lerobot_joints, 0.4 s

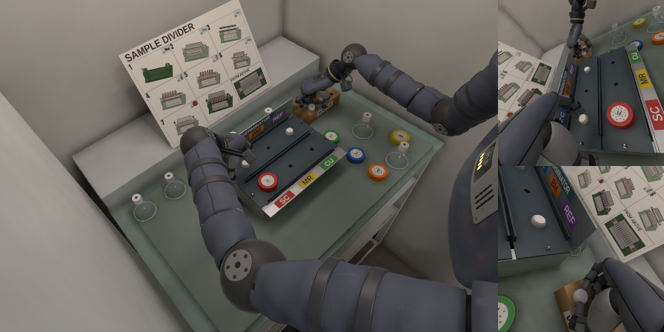R joints 3 24 25 83 46 -69 -44, 477 -470 58, 0 0 -100, 97 26 0, 10, tips 17 29 106, 18 63 107, 7 43 72, -10 40 63, -21 39 57. L joints 65 2 -79 51 96 -58 -51, 564 -100 149, -7 0 -100, -2 100 0, 68, tips 15 -5 124, 24 -88 125, 7 -88 125, -10 -40 63, -21 -39 58. Torso joints 831. Base. Camera 294 348 836, 29 -53 -80, -91 -40 -6
{"right_j1.pos": 3.1, "right_j2.pos": 24.5, "right_j3.pos": 25.2, "right_j4.pos": 83.2, "right_j5.pos": 45.5, "right_j6.pos": -69.0, "right_j7.pos": -43.9, "right_grip.pos": 10, "right_thumb_x.pos": 17.3, "right_thumb_y.pos": 28.6, "right_thumb_z.pos": 106.2, "right_index_x.pos": 17.8, "right_index_y.pos": 63.0, "right_index_z.pos": 107.4, "right_middle_x.pos": 6.6, "right_middle_y.pos": 43.3, "right_middle_z.pos": 71.5, "right_ring_x.pos": -9.7, "right_ring_y.pos": 40.1, "right_ring_z.pos": 63.3, "right_little_x.pos": -21.1, "right_little_y.pos": 39.0, "right_little_z.pos": 57.1, "left_j1.pos": 65.2, "left_j2.pos": 2.4, "left_j3.pos": -79.2, "left_j4.pos": 50.9, "left_j5.pos": 95.7, "left_j6.pos": -58.1, "left_j7.pos": -50.6, "left_grip.pos": 71, "left_thumb_x.pos": 15.1, "left_thumb_y.pos": -5.2, "left_thumb_z.pos": 124.5, "left_index_x.pos": 24.0, "left_index_y.pos": -88.4, "left_index_z.pos": 125.2, "left_middle_x.pos": 6.6, "left_middle_y.pos": -88.2, "left_middle_z.pos": 125.2, "left_ring_x.pos": -10.1, "left_ring_y.pos": -40.1, "left_ring_z.pos": 63.3, "left_little_x.pos": -21.5, "left_little_y.pos": -39.1, "left_little_z.pos": 58.1, "t1.pos": 831.3, "forward.pos": 0.0, "left.pos": 0.0, "turn_left.pos": 0.0}

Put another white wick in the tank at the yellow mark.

{"right_j1.pos": 3.0, "right_j2.pos": 26.6, "right_j3.pos": 25.7, "right_j4.pos": 91.4, "right_j5.pos": 45.5, "right_j6.pos": -75.8, "right_j7.pos": -37.6, "right_grip.pos": 0, "right_thumb_x.pos": 17.2, "right_thumb_y.pos": 32.6, "right_thumb_z.pos": 104.6, "right_index_x.pos": 18.8, "right_index_y.pos": 55.9, "right_index_z.pos": 105.3, "right_middle_x.pos": 6.6, "right_middle_y.pos": 43.4, "right_middle_z.pos": 66.6, "right_ring_x.pos": -9.6, "right_ring_y.pos": 40.0, "right_ring_z.pos": 58.6, "right_little_x.pos": -20.7, "right_little_y.pos": 39.1, "right_little_z.pos": 54.3, "left_j1.pos": 65.8, "left_j2.pos": 1.2, "left_j3.pos": -78.6, "left_j4.pos": 46.0, "left_j5.pos": 96.3, "left_j6.pos": -57.4, "left_j7.pos": -52.9, "left_grip.pos": 71, "left_thumb_x.pos": 15.2, "left_thumb_y.pos": -5.3, "left_thumb_z.pos": 124.5, "left_index_x.pos": 23.9, "left_index_y.pos": -88.6, "left_index_z.pos": 125.2, "left_middle_x.pos": 6.5, "left_middle_y.pos": -87.9, "left_middle_z.pos": 125.2, "left_ring_x.pos": -10.1, "left_ring_y.pos": -40.1, "left_ring_z.pos": 65.3, "left_little_x.pos": -21.0, "left_little_y.pos": -39.0, "left_little_z.pos": 59.1, "t1.pos": 831.6, "forward.pos": -0.1, "left.pos": 0.0, "turn_left.pos": 0.0}
